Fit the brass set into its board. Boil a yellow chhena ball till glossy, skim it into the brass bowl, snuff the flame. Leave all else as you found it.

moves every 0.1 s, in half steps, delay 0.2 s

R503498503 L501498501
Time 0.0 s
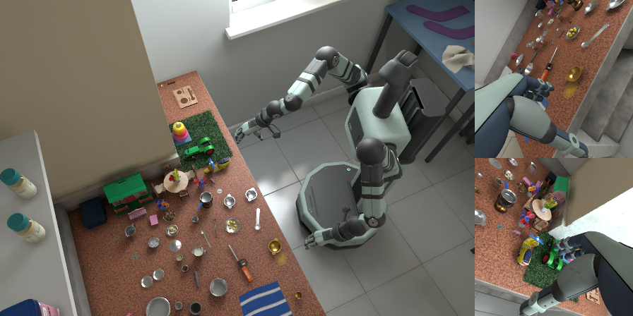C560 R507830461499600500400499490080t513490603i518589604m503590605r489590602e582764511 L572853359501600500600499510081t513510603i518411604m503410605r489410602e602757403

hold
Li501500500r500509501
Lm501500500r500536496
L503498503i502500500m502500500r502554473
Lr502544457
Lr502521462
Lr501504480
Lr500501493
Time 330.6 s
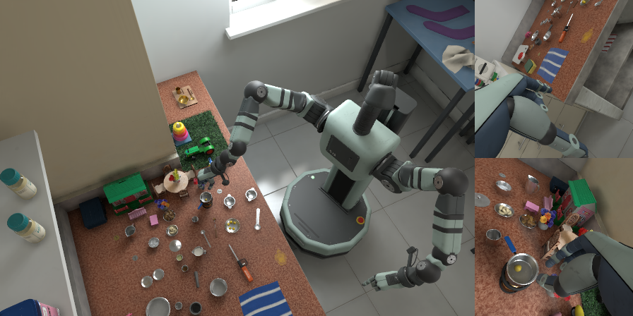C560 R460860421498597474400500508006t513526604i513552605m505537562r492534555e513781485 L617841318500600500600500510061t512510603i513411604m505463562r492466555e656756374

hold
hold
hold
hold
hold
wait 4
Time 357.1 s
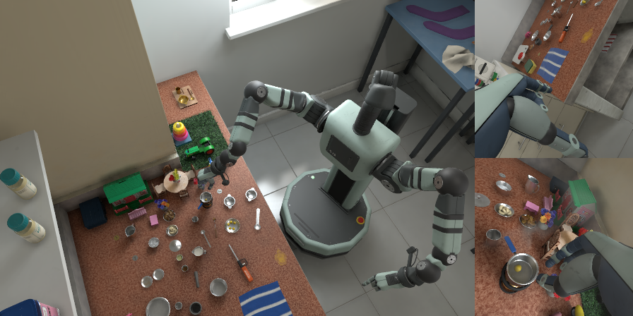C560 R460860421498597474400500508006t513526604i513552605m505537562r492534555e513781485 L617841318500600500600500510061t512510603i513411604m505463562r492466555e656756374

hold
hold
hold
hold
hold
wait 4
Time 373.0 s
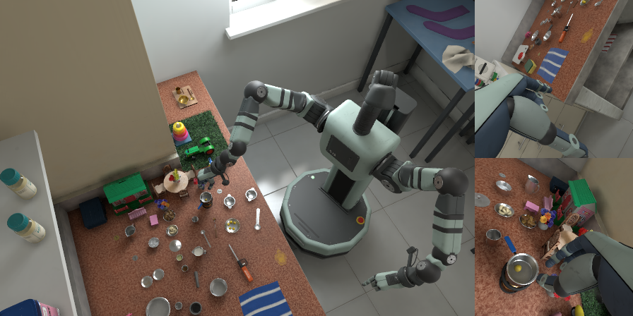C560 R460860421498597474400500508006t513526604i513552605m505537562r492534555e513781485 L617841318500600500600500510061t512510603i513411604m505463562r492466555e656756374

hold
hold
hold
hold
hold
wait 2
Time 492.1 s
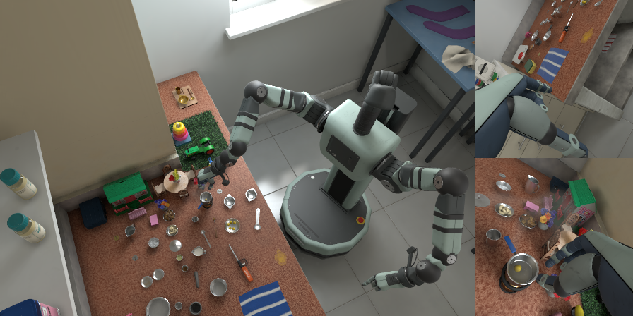C560 R460860421498597474400500508006t513526604i513552605m505537562r492534555e513781485 L617841318500600500600500510061t512510603i513411604m505463562r492466555e656756374

hold
hold
hold
hold
hold
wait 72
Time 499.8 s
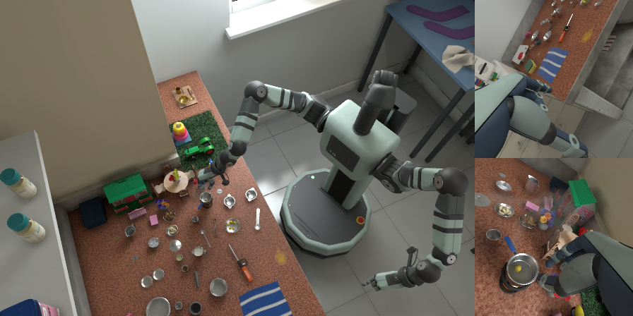C560 R460860421498597474400500508006t513526604i513552605m505537562r492534555e513781485 L617841318500600500600500510061t512510603i513411604m505463562r492466555e656756374

hold
hold
hold
hold
hold
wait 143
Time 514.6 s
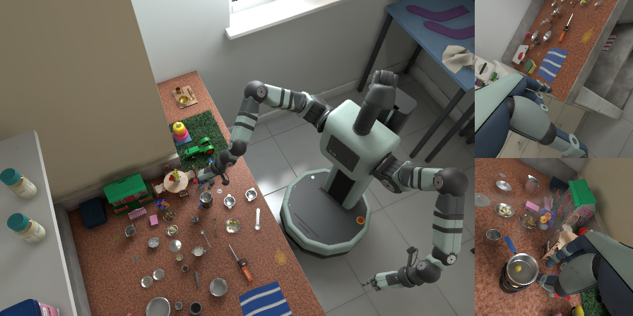C560 R460860421498597474400500508006t513526604i513552605m505537562r492534555e513781485 L617841318500600500600500510061t512510603i513411604m505463562r492466555e656756374

hold
hold
hold
hold
hold
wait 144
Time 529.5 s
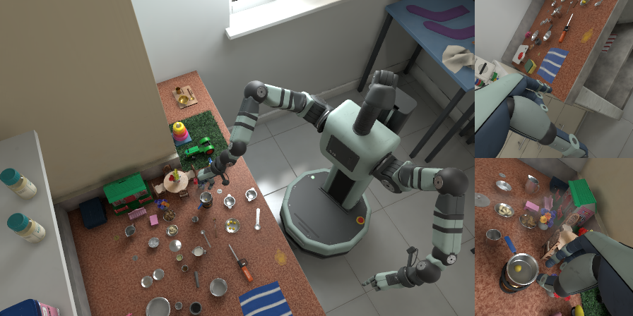C560 R460860421498597474400500508006t513526604i513552605m505537562r492534555e513781485 L617841318500600500600500510061t512510603i513411604m505463562r492466555e656756374

hold
hold
hold
hold
hold
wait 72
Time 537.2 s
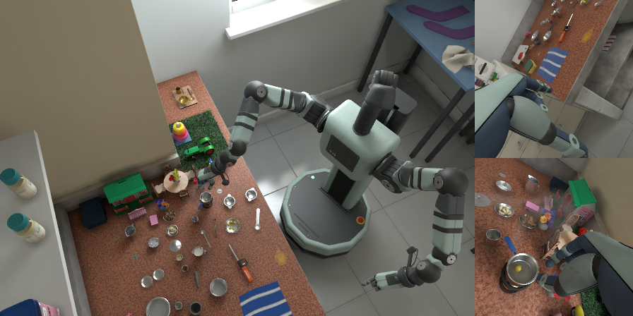C560 R460860421498597474400500508006t513526604i513552605m505537562r492534555e513781485 L617841318500600500600500510061t512510603i513411604m505463562r492466555e656756374

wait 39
Ri500501500
Rt500496501i499506501
Rt500485502i499518502
Rt500473501i499529500
Rt500469498i500530497
Rt500476497
hold
Rt500495499
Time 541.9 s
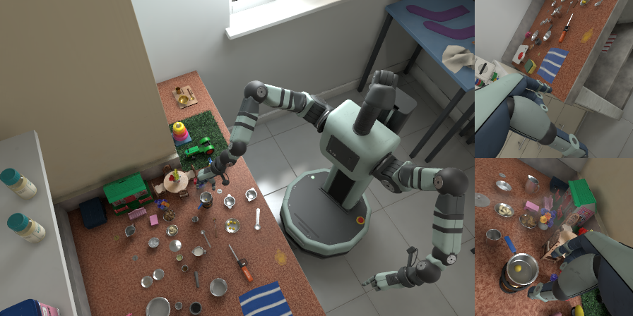C560 R460860421498597474400500508043t513503606i512579606m505537562r492534555e513781485 L617841318500600500600500510061t512510603i513411604m505463562r492466555e656756374

hold
hold
R524502493503500500500t500501501i500494502
R548504483506500500500t500504501i500490498
R571506471508500500500t500508501i500487493
R586510464511500500500t500510497i500488488
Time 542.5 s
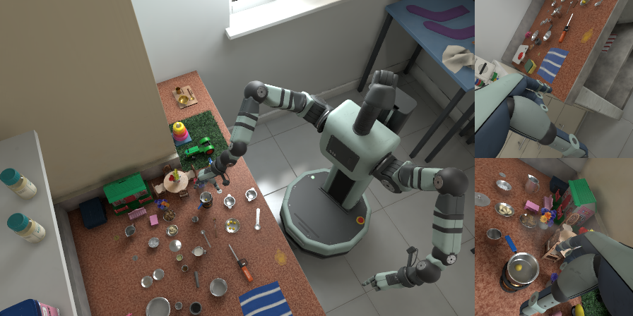C560 R462860420498597475400500508060t513490603i513588604m505537562r492534555e514781484 L617841318500600500600500510061t512510603i513411604m505463562r492466555e656756374

R592512464513500499500t500510494i500491489
R592512464513500499500i501491494
R592512464513502499500i501491497
R592512464513502499500t501498492i501490499
R592512464513500499500t500501489i501495500
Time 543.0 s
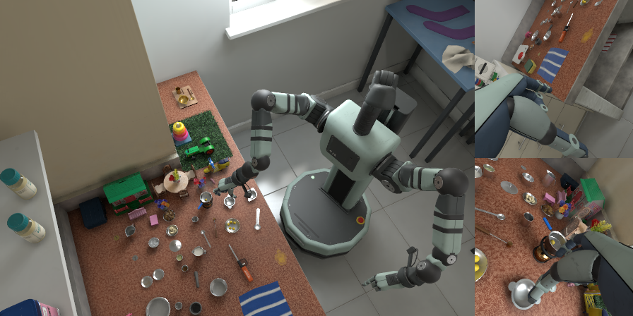C560 R484863411499599485400500508035t512505605i513568592m505537562r492534555e520777469 L617841318500600500600500510061t512510603i513411604m505463562r492466555e656756374

R590514466513500499500t500506490i501496500e556500426
R586524467510500499500t500509493i500498500e562504426
R578536470510500499500t501510496e565510429
R552552481507500499500t501509499e545526440
R525560491t500504500
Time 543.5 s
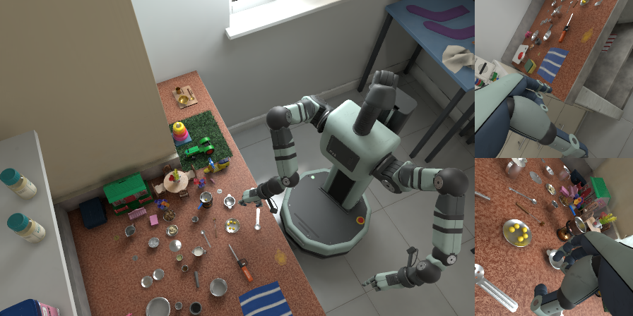C560 R509868402499600496400500509025t513510592i514559591m505537562r492534555e534776448 L617842318500600500600500510061t512510603i513411604m505463562r492466555e656756374

R508540500t500502500
R501514501500500500500t500502500
R500500503t500501500i500498500
Rt500505499i501493498m501500499r500500499
Rt500502500i500500501m501500500r500500501
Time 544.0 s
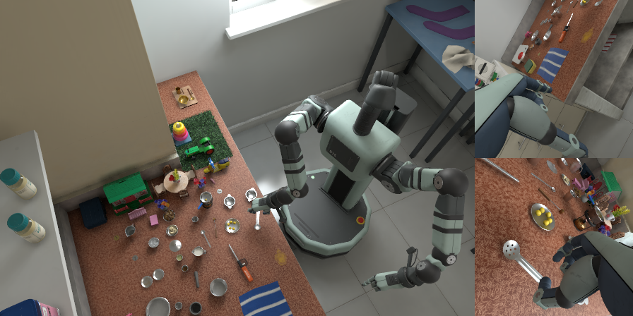C560 R517879399500600500400500509016t514518591i514558591m505537562r492534555e540782439 L617841318500600500600500510061t512510603i513411604m505463562r492466555e656756375

R500498503i500502500m500500501
Rr500500501 L500498503
hold
R500502503
R499518504500498500500
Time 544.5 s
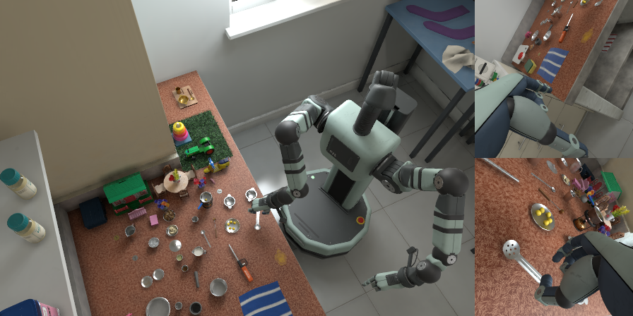C560 R517879399500600500400500509013t514521591i514557591m505537562r492534556e540782439 L617841318500600500600500510061t512510603i513411604m505463562r492466555e656756375

R496536504
R496538504500498500500
R499530504
R499522504
R500520503
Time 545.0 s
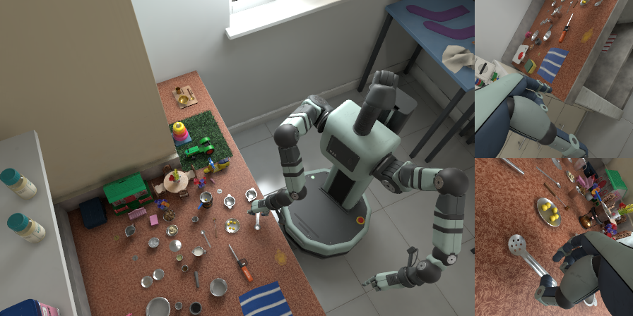C560 R516885399500600500400500508013t514521591i514558591m505537563r492534556e539786437 L617841318500600500600500510061t512510603i513411604m505463562r492466555e656756375

hold
hold
hold
R500502503
R500506503
hold
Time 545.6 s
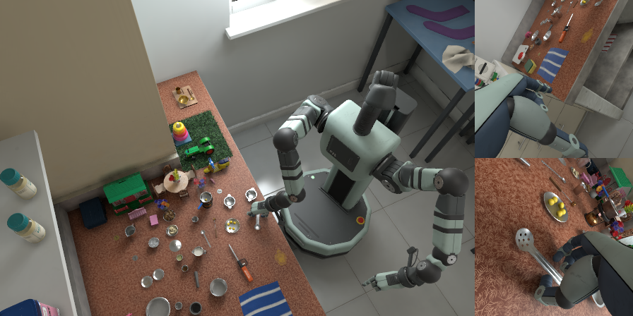C560 R516889399500600500400500508013t514521591i514558591m505537563r492534556e539789436 L617841318500600500600500510061t512510603i513411604m505463562r492466555e656756375

Rt501500500
Ri500500501
Ri499500501
Ri499500502
Ri499501502
R501502504t501501501i500500502
Rt500505501i500496501
R501504504t500505500
R501504504i501495500
Ri500495501
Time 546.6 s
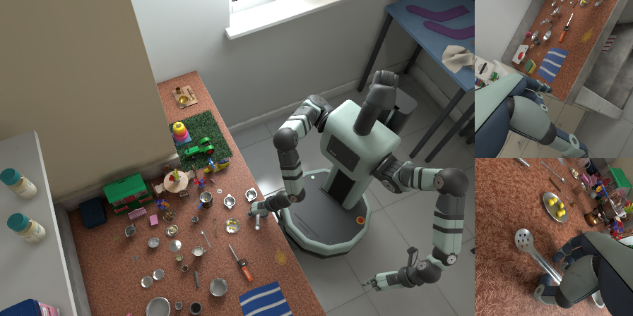C560 R516889399499600500400499508011t515522591i514556591m505537563r492534556e539789436 L617842318500600500600500510061t512510603i513411604m505463562r492466555e656756375

Rt500501500
Rt500502500i500496500
Rt500502500i500495500
Rt500503500
Rt500500499i500499500m500500499r500500499
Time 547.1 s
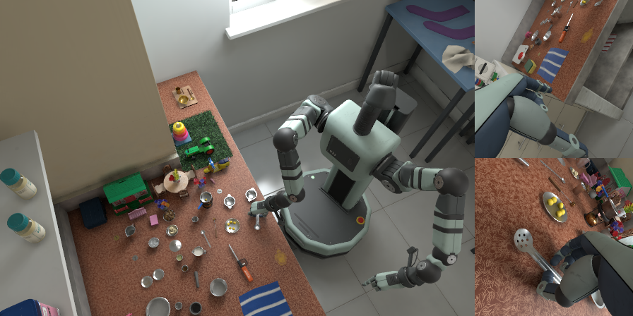C560 R515889399499600500400499508003t515527590i515550591m505537563r492534556e539789436 L617841318500600500600500510061t512510603i513411604m505463562r492466555e656756375

Ri500499499m500500498r500500498
Rm500500497r500500497
Rt500503500i500498500
Rt500503500m500500498r500500498
hold
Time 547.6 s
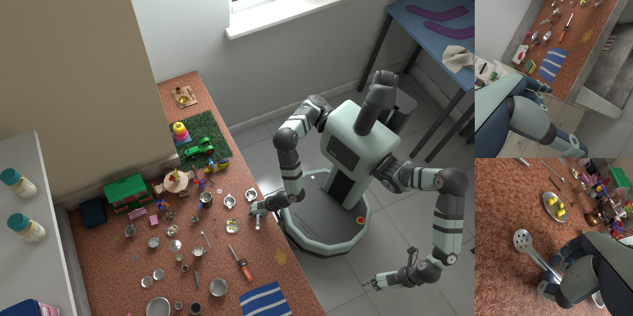C560 R515889399500600500400500508003t514526590i515548591m505537561r492534554e539789436 L617841318500600500600500510061t512510603i513411604m505463562r492466555e656756375

hold
R501494501500498497500
R503486500
R501476499
R500468494
R500464492
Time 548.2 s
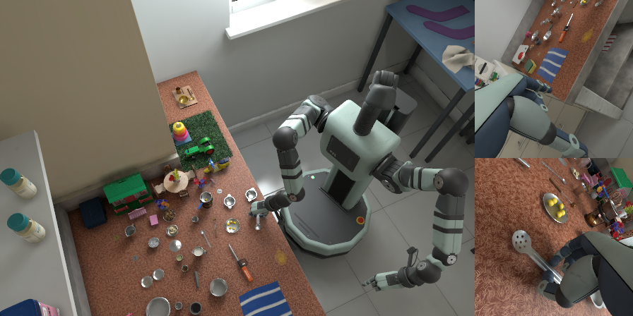C560 R516888399501600500400501507003t514527591i515549592m505537559r492534552e539788436 L617842318500600500600500510061t512510603i513411604m505463562r492466555e656756375

R499462490
R499460493
R499456496
R497446500
R492436506
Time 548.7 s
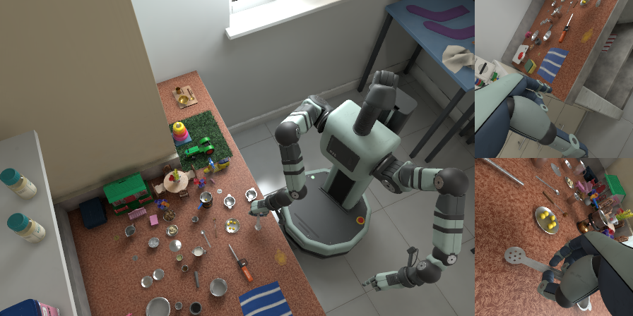C560 R516878396501600500400501507003t514527591i515549592m505537559r492534552e541782439 L617841318500600500600500510061t512510603i513411604m505463562r492466555e656756375

R475434517501502499500
R456442530
R437460541503502500500
R422476550503504500500
R418486551503504500500e459500541
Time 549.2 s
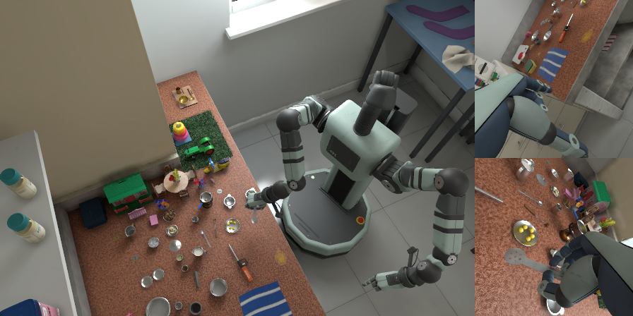C560 R510863399501600501400501508003t514527591i515549592m505537559r492534552e540773447 L617841318500600500600500510061t512510603i513411604m505463562r492466555e656756375

R417488553503504500500
R417490553503504500500
R418488551501504501500
R420488553504504501500
R420488553
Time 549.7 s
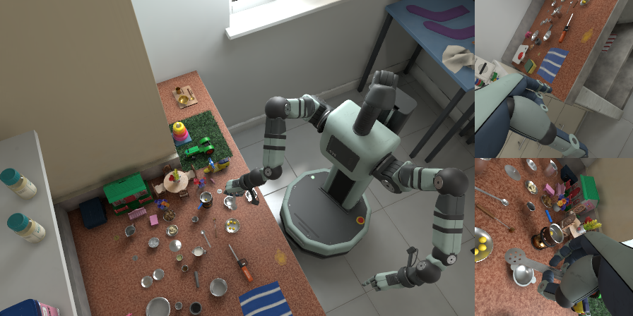C560 R488858412501600504401501511003t514527591i515549592m505537559r492534552e531771459 L617841318500600500600500510061t512510603i513411604m505463562r492466555e656756375

R421490551503502500500
R424490548501504501500
R444492537501504501500
R465494524t501502499i501497498m500500499
R486496511
